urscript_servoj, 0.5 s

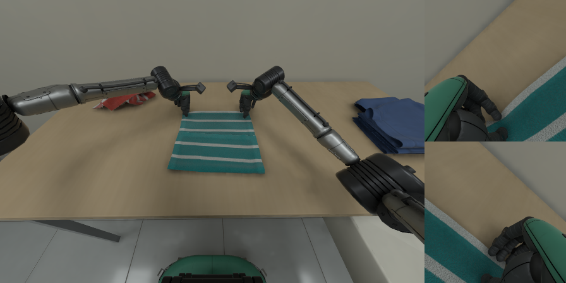R joints 69 25 -45 80 33 -75 31, 691 -138 817, 2 1 -100, 100 7 2, 26, tips 15 27 124, 21 67 125, 4 67 125, -13 68 122, -27 70 109. L joints 105 32 -102 79 61 -51 55, 695 111 816, 5 -1 -100, -99 10 -5, 3, tips 16 -33 123, 16 -59 124, 7 -43 70, -10 -40 62, -21 -40 57. Torso joints 160. Base. Head 0 35. Camera 188 0 1197, 66 0 -75, 0 -100 0
servoj([1.1990, 0.4440, -0.7935, 1.3895, 0.5777, -1.3042, 0.5486]) # right
rq_move(187) # right
set_thumb([0.015, 0.027, 0.124]) # right
set_index([0.021, 0.067, 0.125]) # right
set_middle([0.004, 0.067, 0.125]) # right
set_ring([-0.013, 0.068, 0.122]) # right
set_little([-0.027, 0.070, 0.109]) # right
servoj([1.8307, 0.5554, -1.7857, 1.3729, 1.0697, -0.8965, 0.9602]) # left
rq_move(248) # left
set_thumb([0.016, -0.033, 0.123]) # left
set_index([0.016, -0.059, 0.124]) # left
set_middle([0.007, -0.043, 0.070]) # left
set_ring([-0.010, -0.040, 0.062]) # left
set_little([-0.021, -0.040, 0.057]) # left
set_torso([0.160])
set_base([0.000, 0.000, 0.0000])
set_head([0.0001, 0.6121])

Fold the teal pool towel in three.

servoj([1.1931, 0.4478, -0.7938, 1.3993, 0.5758, -1.3056, 0.5529]) # right
rq_move(248) # right
set_thumb([0.016, 0.045, 0.119]) # right
set_index([0.021, 0.059, 0.123]) # right
set_middle([0.004, 0.062, 0.124]) # right
set_ring([-0.013, 0.062, 0.122]) # right
set_little([-0.027, 0.064, 0.109]) # right
servoj([1.8502, 0.5594, -1.8164, 1.3865, 1.0771, -0.8851, 0.9780]) # left
rq_move(234) # left
set_thumb([0.015, -0.031, 0.124]) # left
set_index([0.016, -0.064, 0.125]) # left
set_middle([0.006, -0.044, 0.072]) # left
set_ring([-0.010, -0.039, 0.064]) # left
